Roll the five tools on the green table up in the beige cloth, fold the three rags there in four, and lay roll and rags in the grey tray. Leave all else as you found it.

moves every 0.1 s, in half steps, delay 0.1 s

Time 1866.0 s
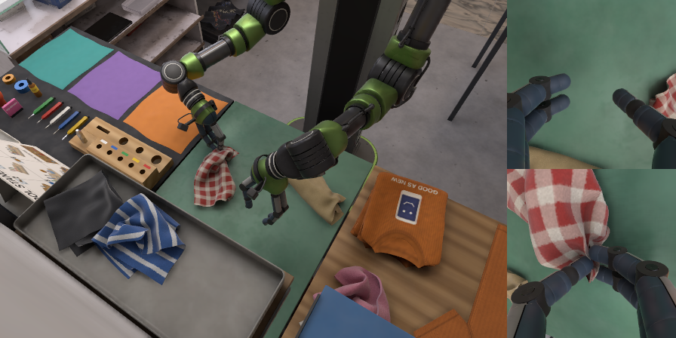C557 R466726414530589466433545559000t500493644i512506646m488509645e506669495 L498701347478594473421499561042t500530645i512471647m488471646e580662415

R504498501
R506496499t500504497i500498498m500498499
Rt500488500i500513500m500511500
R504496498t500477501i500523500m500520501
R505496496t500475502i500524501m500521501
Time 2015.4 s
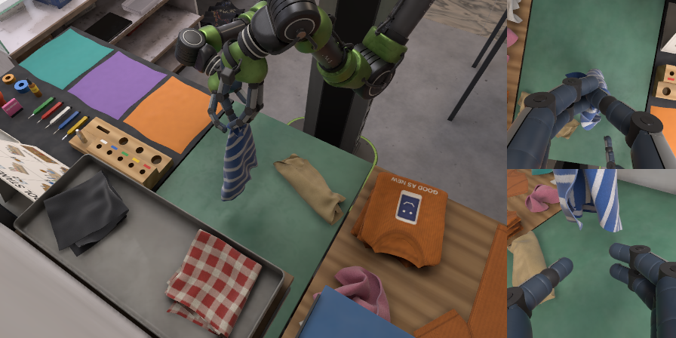C557 R483687402519547414402501478036t500473645i512526646m488526647e518668506 L487642368481591464411499546000t500503646i512498648m488493648e562654414

hold
hold
hold
hold
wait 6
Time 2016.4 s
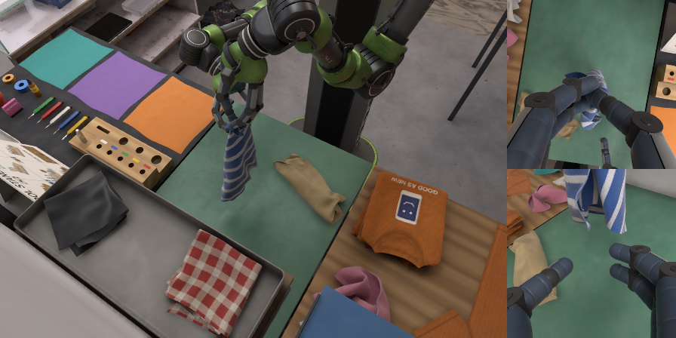C557 R484687402519547414402500478036t500473645i512526646m488526647e518668506 L487642368481591464411499546000t500503646i512498648m488493648e562654414

hold
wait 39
R506498495500496500500
R510496487500494500500
R513496480500492500500
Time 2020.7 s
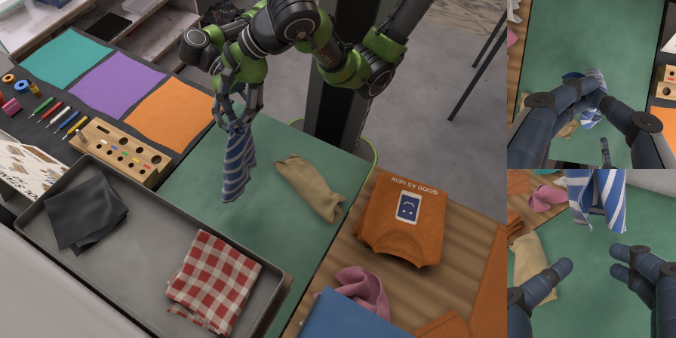C557 R484687402520547414403500477036t500473645i512526646m488526647e517668506 L487642368481591464411499546000t500503646i512498648m488493648e562654414

R514496478500492500500
R514496478500490500500
R514496478500490500500
R515496476500490500500
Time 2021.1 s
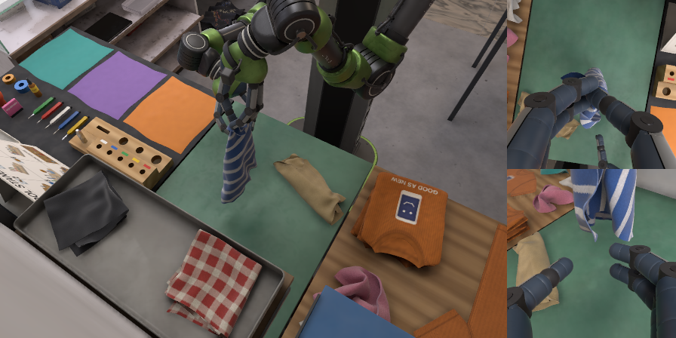C557 R486687398525547415404500472036t500473645i512526646m488526647e514669503 L487642368481591464411499546000t500503646i512498648m488493648e562654414

R515496476500492500500
R517498475500492500500
R517498475500492500500
R516498472500492500500
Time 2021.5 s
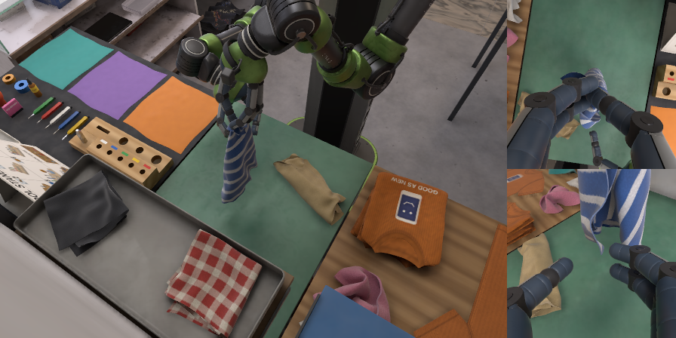C557 R489687394529547417406500467036t500473645i512526646m488526647e511669500 L487642368481591464411499546000t500503646i512498648m488493648e562655414

R516498472500492500500
R517498470500492500500
R516498472
R512500481499496502500
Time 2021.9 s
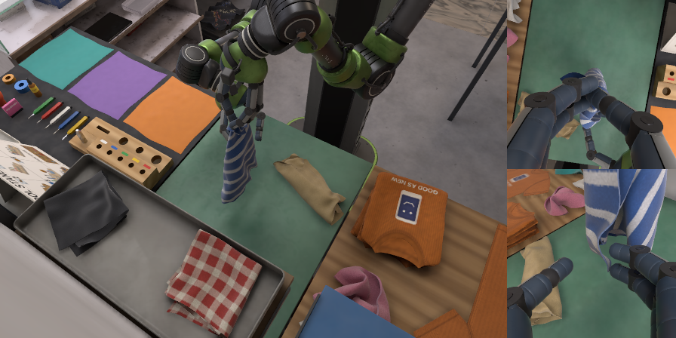C557 R492687389533547418407500463036t500473645i512526646m488526647e508670496 L487642368481591464411499546000t500503646i512498648m488493648e562655414

hold
R503498500
hold
hold
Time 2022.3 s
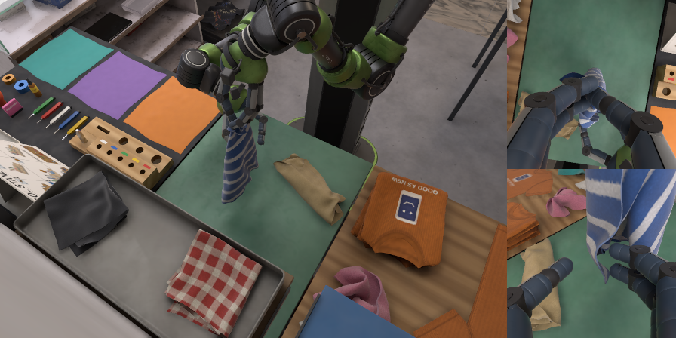C557 R492687387534547418408500462036t500473645i512526646m488526647e507670496 L487642368481591464411499546000t500503646i512498648m488493648e562655414

hold
hold
hold
hold
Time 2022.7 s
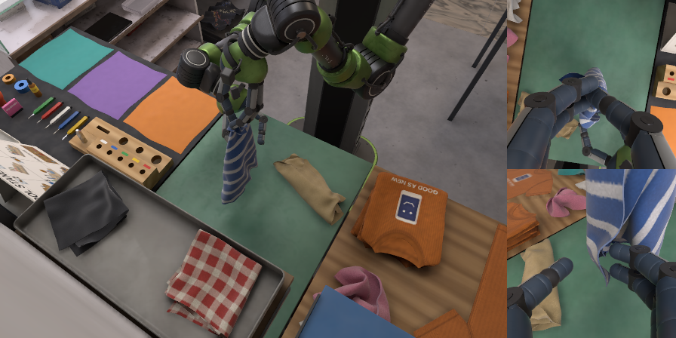C557 R492687387534547418408500462036t500473645i512526646m488526647e507670496 L487642368481591464411499546000t500503646i512498648m488493648e562655414

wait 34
R508500503t500503500i500497500m500497500
R511502506t500504500i500495500m500495500
R515502506t500504500m500495500
R514500505t500502500i500499500m500499500
R512500501t500504499i500497499m500497499
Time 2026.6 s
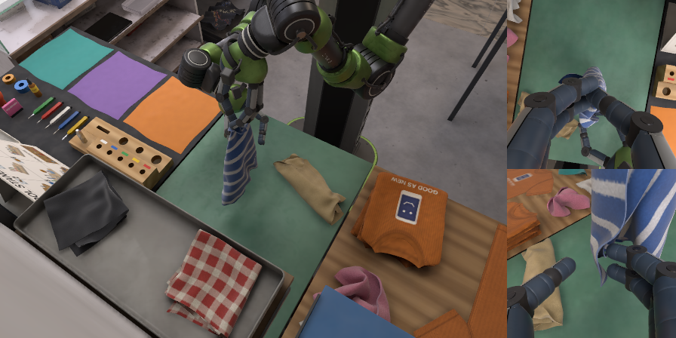C557 R494687387534547418408500462029t500476645i512522646m488522647e508670497 L487642368481591464411499546000t500503646i512498648m488493648e562655414

R511500498t500502500i500498500m500499500
R511500496t500504499i500497499m500496499
R511498496t500509497i500493498m500492498
R509498494t500501500i500499500m500499500
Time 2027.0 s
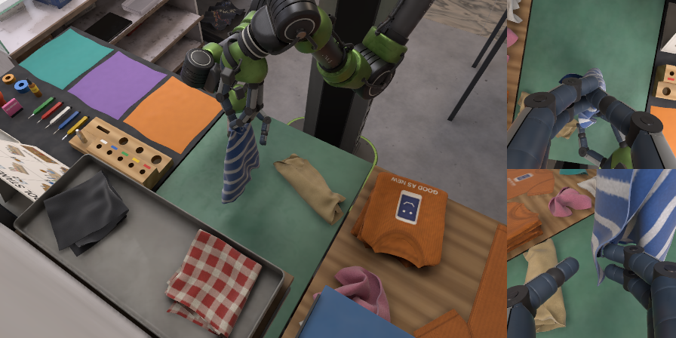C557 R496687387534547418408500462022t500480645i512519646m488519646e508669497 L487642368481591464411499546000t500503646i512498648m488493648e562655414

R509498494t500498501i500502501m500502501
hold
hold
R503498500
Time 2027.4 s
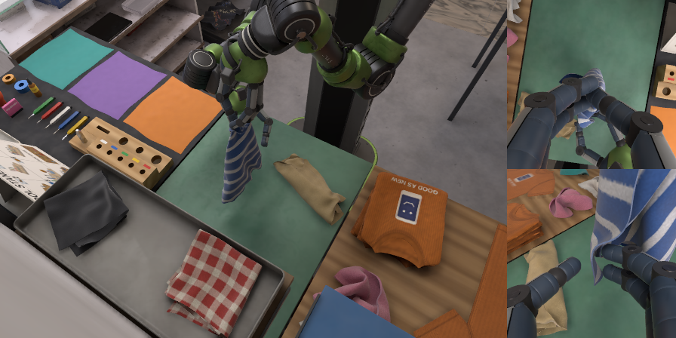C557 R497687386534547418408500462022t500480645i512519646m488519646e508669497 L487642368481591464411499546000t500503646i512498648m488493648e562655414

hold
hold
hold
hold
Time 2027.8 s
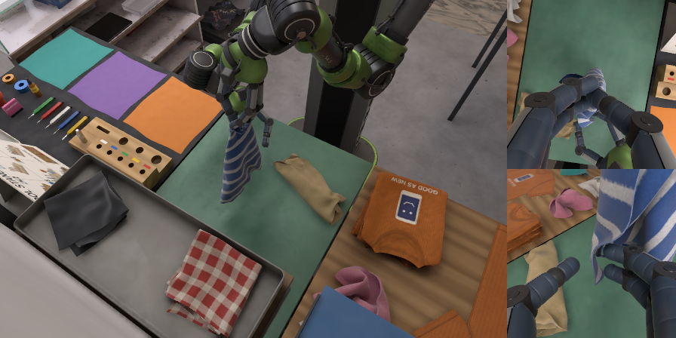C557 R497687386534547418408500462023t500479645i512520646m488519647e508670497 L487642368481591464411499546000t500503646i512498648m488493648e562655414

hold
R500500503491500496500
R501500506482500491500
R500502507476500489500
R501500506473500489500
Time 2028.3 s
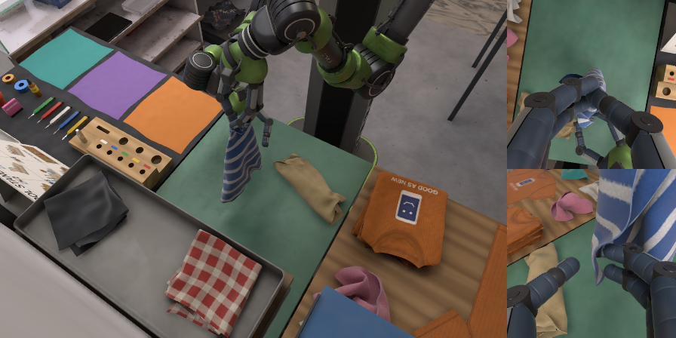C557 R497687386535541416408500461023t500479645i512520646m488519647e509669498 L487642368481591464411499546000t500503646i512498648m488493648e562655414

R501500506473500489500
R501500506473500489500
R501500506473500489500
R501502506476500489500
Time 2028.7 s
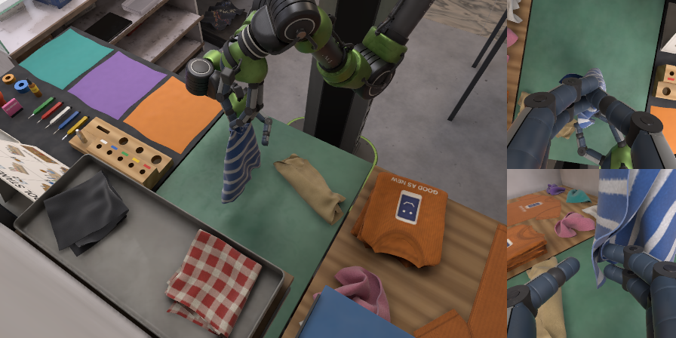C557 R497687387537527411408500461023t500479645i512520646m488519647e510669500 L487642368481591464411499546000t500503646i512498648m488493648e562655414

R502500504483500492500
R502500504491500496500
hold
hold
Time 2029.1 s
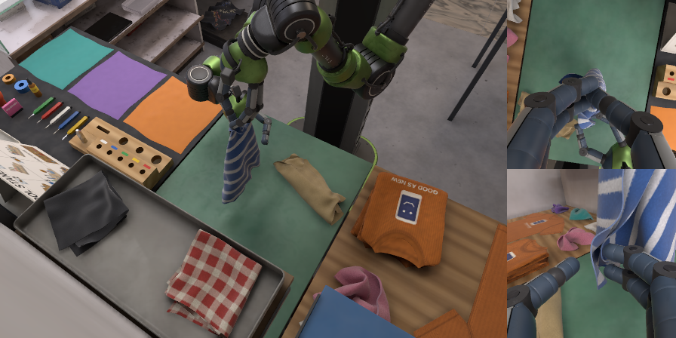C557 R496687387538514409408500461023t500479645i512520646m488519647e510669500 L487642368481591464411499546000t500503646i512498648m488493648e562655414

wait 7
R500498500t500504500i500496500m500495500
hold
R498498499i500495500m500495500
Rt500504500i500495500m500495500
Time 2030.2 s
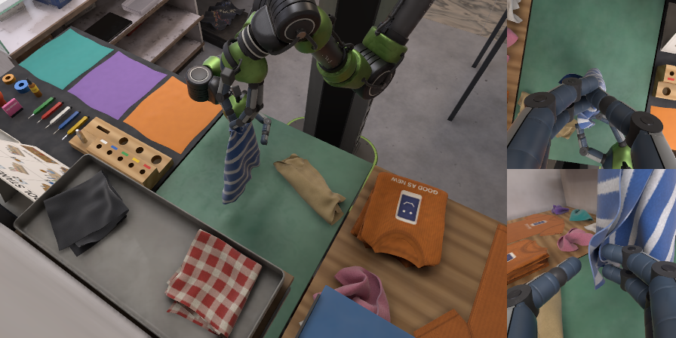C557 R496687387538514409408500461017t500483645i512517646m488516647e510669500 L487642368481591464411499546000t500503646i512498648m488493648e562655414

R498500499t500504500i500496500m500495500
R498500499i500495500m500495500
R497498500t500504500i500495500m500495500
R497498500t500504500i500495500m500495500
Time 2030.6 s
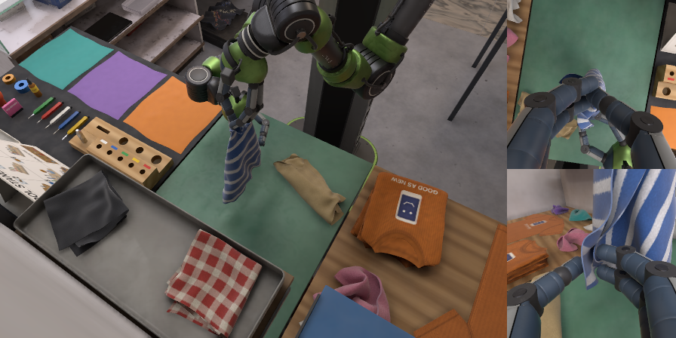C557 R496687387538514409408500461008t500486645i512512646m488511647e510669499 L487642368481591464411499546000t500503646i512498648m488493648e562655414

R497498500t500504500i500495500m500495500
R498498499t500504500i500495500m500495500
R498498499t500504501i500495500m500494500
Rt500504501i500495500m500494500
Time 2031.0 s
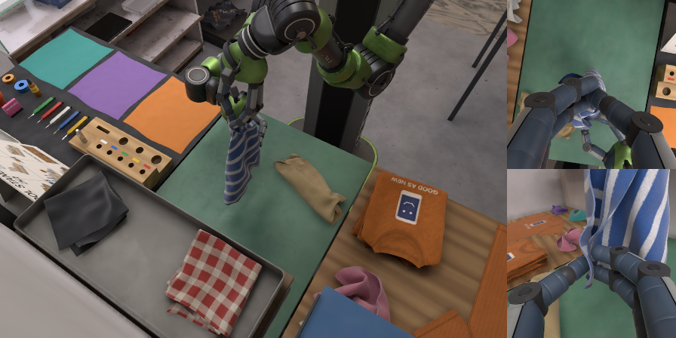C557 R495687387538514409408500461000t500490645i512508647m488506647e510669499 L487642368481591464411499546000t500503646i512498648m488493648e562655414

Rt500505500i500494500
Rt500503499i500496499m500497499
Rt500509496i500492497m500492496
Rt500515493i500488494m500487494
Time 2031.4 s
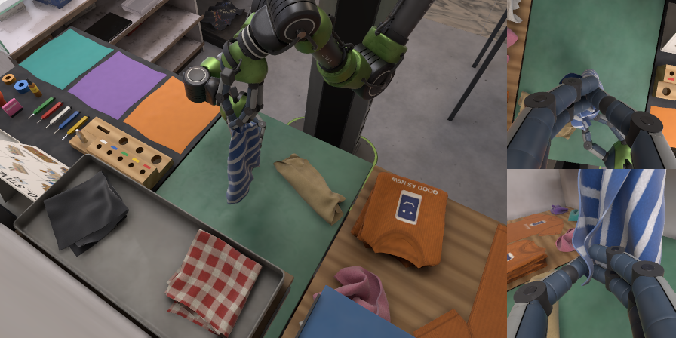C557 R495687386538514409408500461000t500491647i512506648m488504648e510669499 L487642368481591464411499546000t500503646i512498648m488493648e562655414

Rt500519490i500485492m500484492
hold
Ri500486493
Rt500518491
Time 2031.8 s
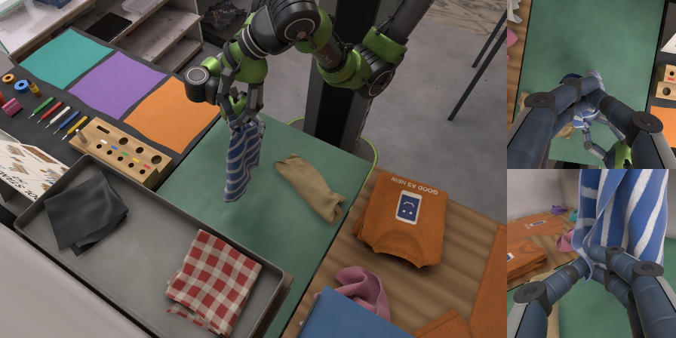C557 R495687386538514409408500461000t500492646i512505647m488503647e510669499 L487642368481591464411499546000t500503646i512498648m488493648e562655414

hold
hold
hold
hold
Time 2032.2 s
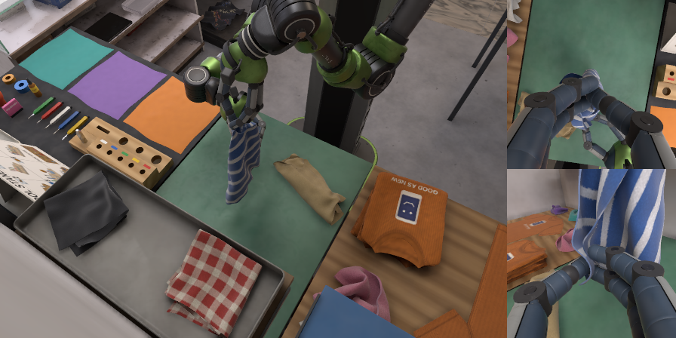C557 R495687386538514409408500461000t500492646i512505647m488503647e510669499 L487642368481591464411499546000t500503646i512498648m488493648e562655414

hold
hold
hold
hold
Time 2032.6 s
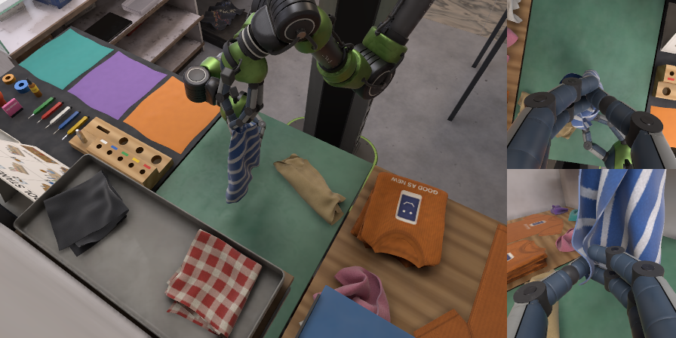C557 R495687386538514409408500461000t500492646i512505647m488503647e510669499 L487642368481591464411499546000t500503646i512498648m488493648e562655414

hold
hold
hold
hold
hold
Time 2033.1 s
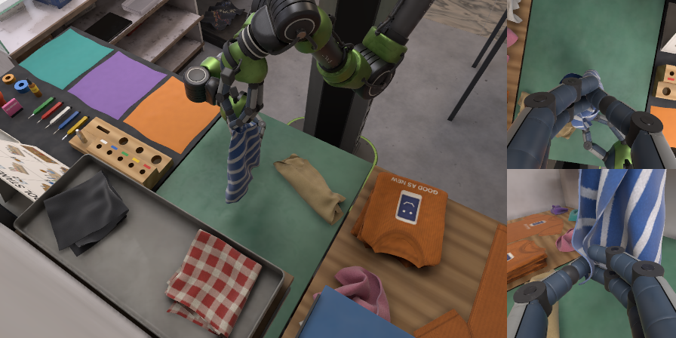C557 R495687386538514409408500461000t500492646i512505647m488503647e510669499 L487642368481591464411499546000t500503646i512498648m488493648e562655414

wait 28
R500498503
R496496509
R491494518
R487494523
R488492526
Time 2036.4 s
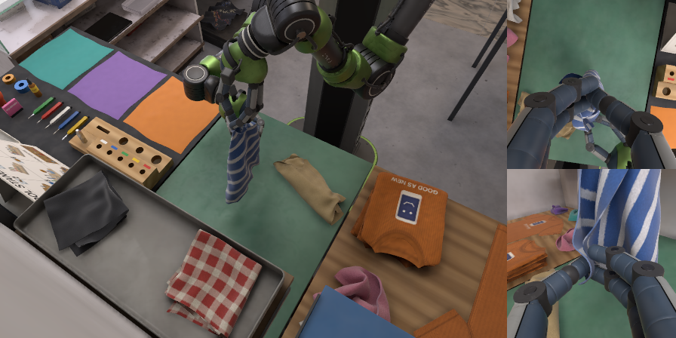C557 R493686389538514409408500461000t500492646i512505647m488503647e510669499 L487642368481591464411499546000t500503646i512498648m488493648e562655414

R488492526
R488492526
R485492526
R485492526
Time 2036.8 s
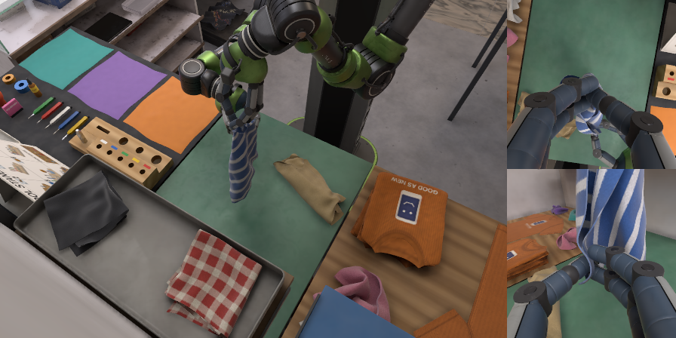C557 R491685393538514409408500461000t500492646i512505647m488503647e512669500 L487642368481591464411499546000t500503646i512498648m488493648e562655414

R485492526
R489492524
R492494517
hold
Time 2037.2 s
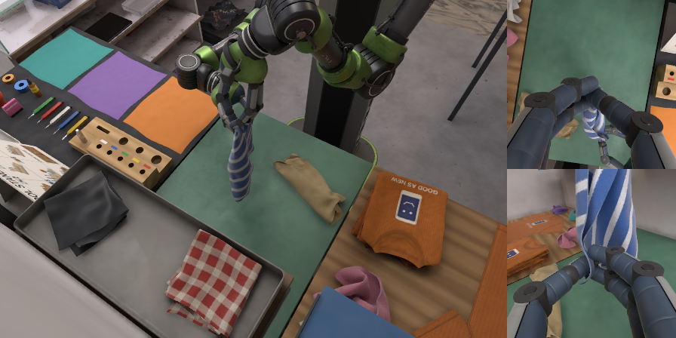C557 R488684397538514409408500461000t500492646i512505647m488503647e513669501 L487642368481591464411499546000t500503646i512498648m488493648e562655414

hold
hold
hold
hold
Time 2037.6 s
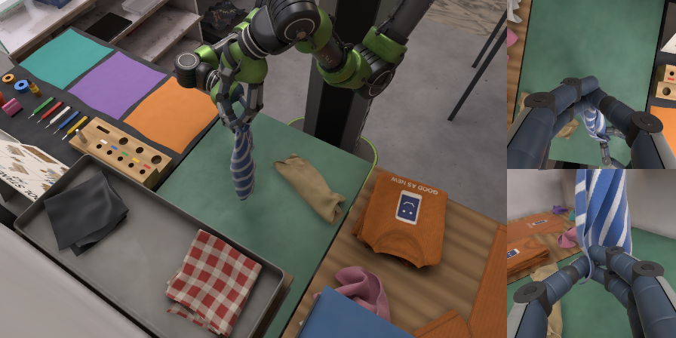C557 R488684397538514409408500461000t500492646i512505647m488503647e513669501 L487642368481591464411499546000t500503646i512498648m488493648e562655414

hold
hold
hold
hold
hold
hold
hold
hold
hold
hold
hold
hold
hold
hold
hold
hold
Rm500486493
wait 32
R490490503506506509500 L508502493504494501500
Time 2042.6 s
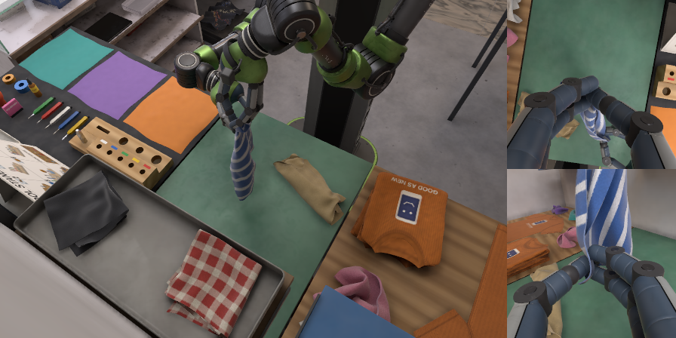C557 R488684397538514409408500461000t500492646i512505647m488503647e513669501 L487642368481591464411499546000t500503646i512498648m488493648e562655414

R479482504511512516500 L513506482508486503500
R470474503516518522500 L517510475511480506500
R470474503517518523500 L517514475512478507500
R472474501516520525500 L515514476512480507500
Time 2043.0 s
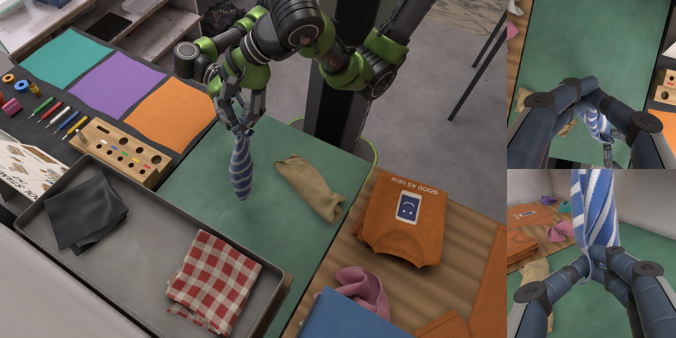C557 R483681398528525407405493469000t500492646i512505647m488502647e514669502 L489644365482593467407495537000t500503646i512498648m488493648e564655413

R472474501516518525500 L514516478514480505500
R471472498516520525500 L514516478512480507500
R471472498516518525500 L513518482512480507500
R472474497517518523500 L512518484512480507500
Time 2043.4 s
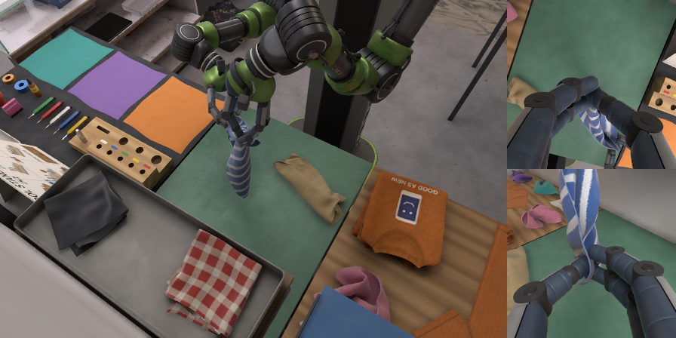C557 R477677397513537408404481478000t500492646i512505647m488502647e515669503 L491647361482594473404489525000t500503646i512498648m488493648e566656412

R474474495517518523500 L511518486512480504500
R475472493517518523500 L510520487512478504500
R475472493516518525500 L508522489510478503500
R475472493516520525500 L507522490510478503500
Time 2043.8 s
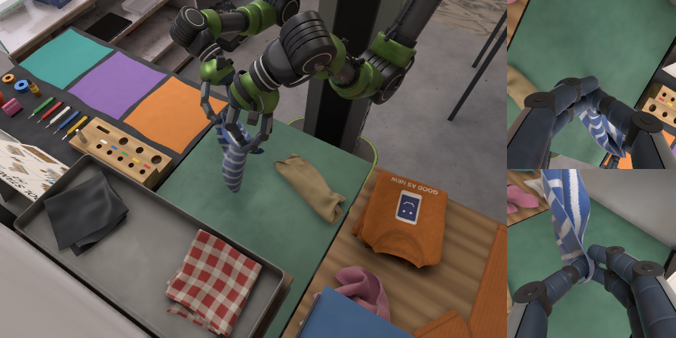C557 R472673396498548412406470486000t500492646i512505647m488502647e513669502 L493651359483596478402485511000t500503646i512498648m488493648e568657412

R475472493516520525500 L506522492510478503500
R476470492516520525500 L506524492510478503500
R476470489516518525500 L506528492513478502500
R477472487517518523500 L506530492512478501500
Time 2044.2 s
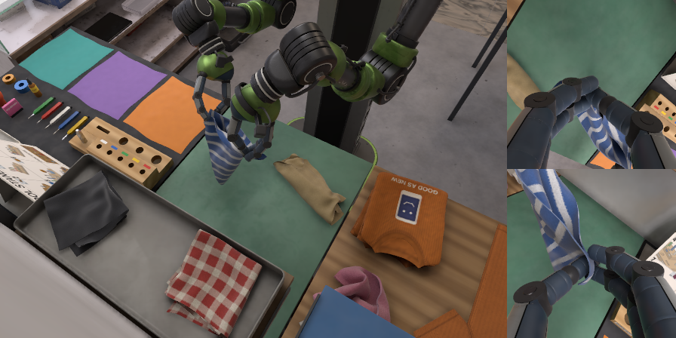C557 R467668395480555419410457493000t500492646i512505647m488502647e510669499 L493655357484597482401483497000t500503646i512498648m488493648e570658412

R477472487517518523500 L505530494512478501500
R477472487517518523500 L502530497510478503500
R480472487515518524500 L503528500510480503500
R486480492511512516500 L503520500508486503500
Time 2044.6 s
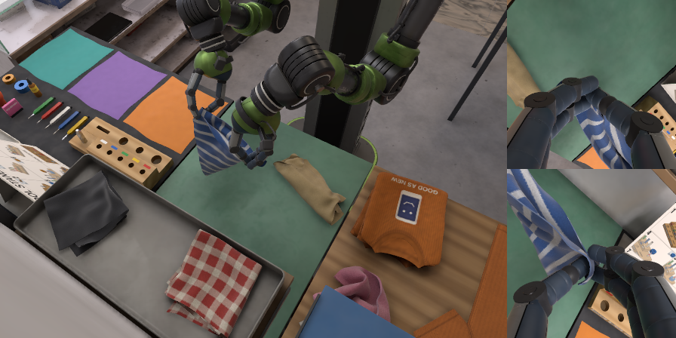C557 R462664393464559427416445498000t500492646i512505647m488502647e506669493 L494661356485598487403483483000t500503646i512498648m488493648e572659413

R495488496
hold
hold
hold
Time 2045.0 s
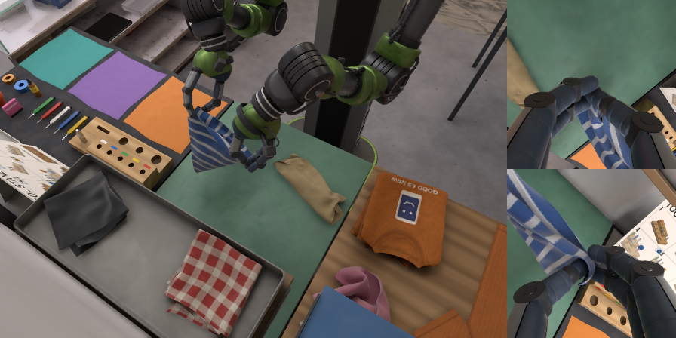C557 R461662392460559430418443498000t500492646i512505647m488502647e505669492 L494662356485598489404483480000t500503646i512498648m488493648e572659414

hold
hold
hold
hold
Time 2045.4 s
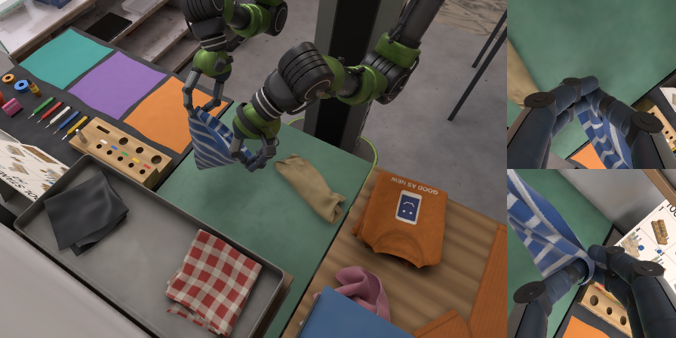C557 R461662392460559430418443498000t500492646i512505647m488502647e505669492 L494662356485598488404483480000t500503646i512498648m488493648e572659414

hold
hold
hold
hold
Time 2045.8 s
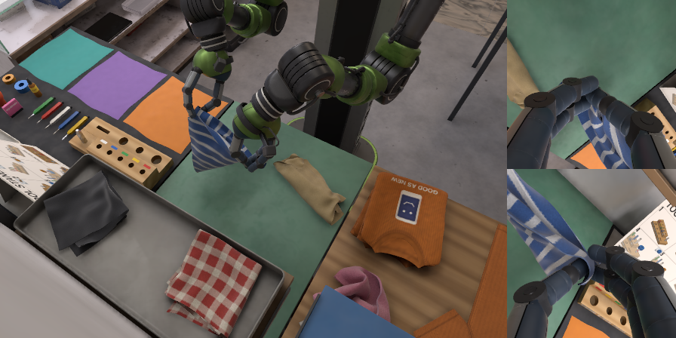C557 R461662392460559430418443498000t500492646i512505647m488502647e505669492 L494662356485598488404483480000t500503646i512498648m488493648e572659414

hold
hold
hold
hold
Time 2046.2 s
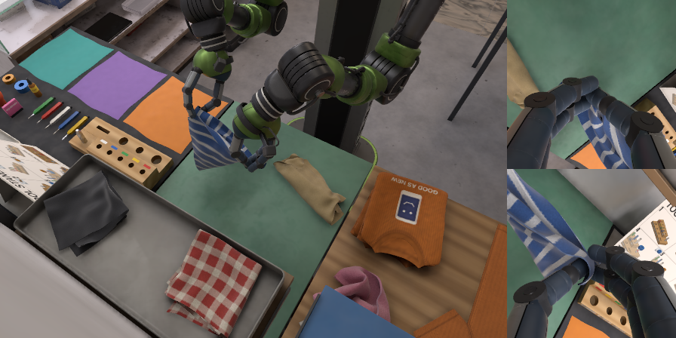C557 R461662392460559430418443498000t500492646i512505647m488502647e505669492 L494662356485598488404483480000t500503646i512498648m488493648e572659414

R499498504t500515493i500488495m500488495
R498498506t500513494i500490495m500490495
R497498508t500511495i500491496m500491496
R496498509t500510496m500492497
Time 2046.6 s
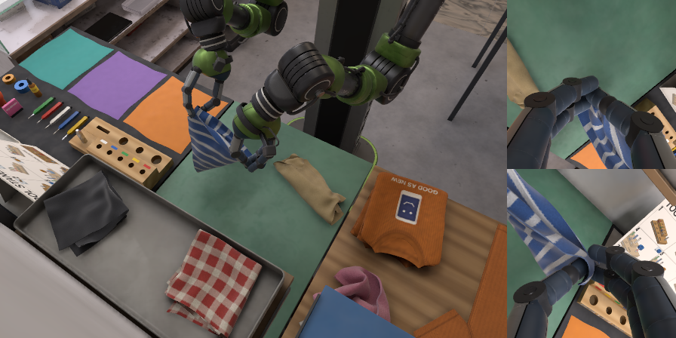C557 R461662393460559430418443498000t500492646i512505648m488502647e505669492 L494662356485598488404483480000t500503646i512498648m488493647e572659414

R496498509i500492497m500493497
R494500508t500509497i500493497
R494500508
R494500508t500508497m500494497
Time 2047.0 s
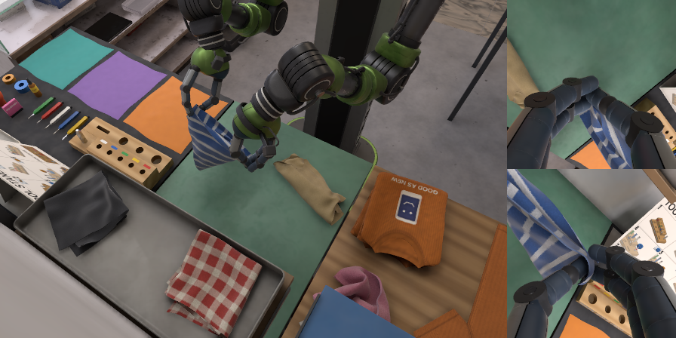C557 R460662394460559430418443498000t500492647i512505648m488502647e505669492 L494662356485598489404483480000t500503646i512498648m488493647e572659414

R496498509
R497498508i500493497
R498498506 Lt500490495m500508496
R499498504 Lt500489495i500509496m500509496
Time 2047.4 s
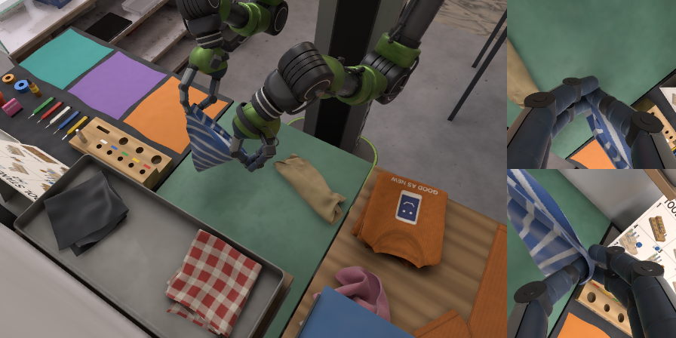C557 R459662395460559430418443498000t500492647i512505648m488503647e505669492 L494662356485598489404483480000t500503646i512498648m488493647e572659414

Lt500487494i500510495m500510496
Lt500486493i500511494m500511495
Lt500485492i500512494m500513495
Lt500483491i500513493m500514494
hold
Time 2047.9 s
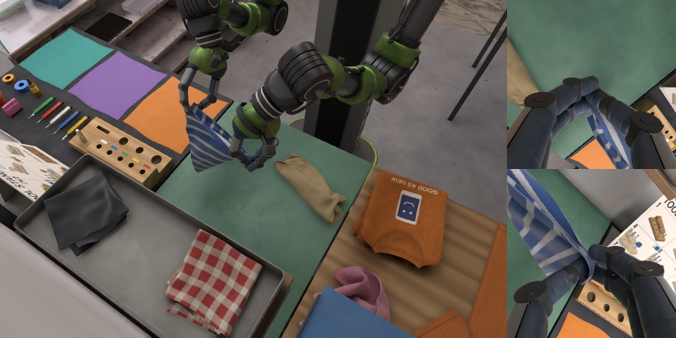C557 R459662395460559430418443498000t500492647i512506648m488503647e505669492 L494662356485598489404482480000t500503646i512499647m488494647e572659414

hold
Ri500494497
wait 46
R499498504
R498498506t500507497m500494498
hold
R497498508
R497498508
